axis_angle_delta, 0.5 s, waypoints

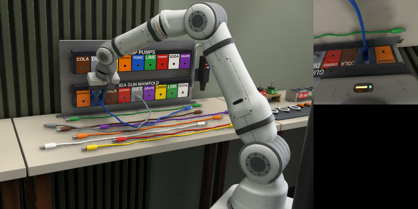R 716 -46 72, 43 -23 -87, 47 88 0, 14. Base. Camera -145 845 421, 53 -80 -28, -82 -57 5

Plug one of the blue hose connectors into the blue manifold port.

position: 0.0 0.0 0.0; rotation: -0.84 0.49 -0.23 0.1; gripper: 2.9
base: 0.0 0.0 0.0
